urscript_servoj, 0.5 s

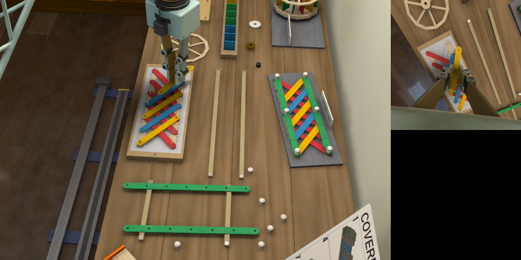R joints -64 46 92 -1 42 8, 402 759 95, 0 -1 -100, 84 -55 1, 17. Torso joints 154. Camera 555 -377 1079, -6 68 -73, 100 8 0
servoj([-1.1191, 0.8020, 1.6047, -0.0129, 0.7411, 0.1391])
rq_move(230)
set_torso([0.154])

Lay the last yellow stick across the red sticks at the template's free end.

servoj([-1.1707, 0.8552, 1.5456, 0.0008, 0.7436, 0.3041])
rq_move(234)
